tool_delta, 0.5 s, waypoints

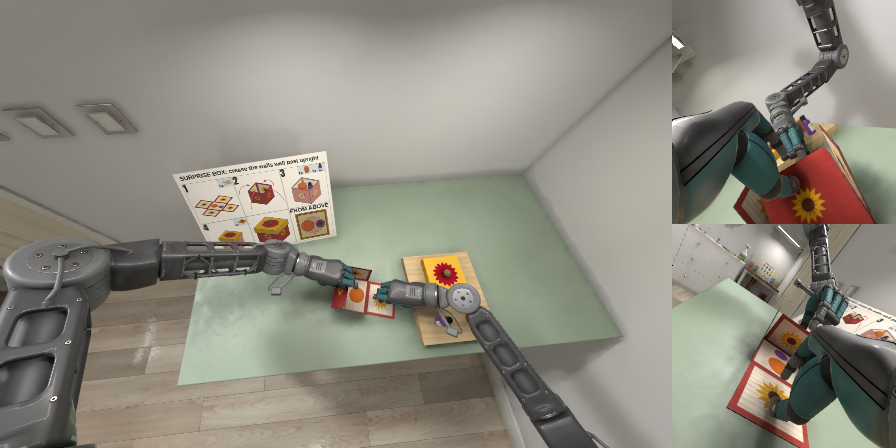R 145 713 118, -39 92 8, -90 -40 17, 14, tips 16 27 123, 15 70 125, 6 43 74, -10 40 66. L 35 648 143, 60 79 -14, -78 62 14, 17, tips 15 -24 125, 15 -70 125, 6 -43 75, -10 -41 66. Base. Head 0 62. Camera 735, 0 88 47, 100 0 0

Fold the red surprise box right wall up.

R503495514499500500528t493473502i499500500m500500500r500500499 L500529542501500500483t503471490i504527490m500500497r500500497 B500500500 E501500
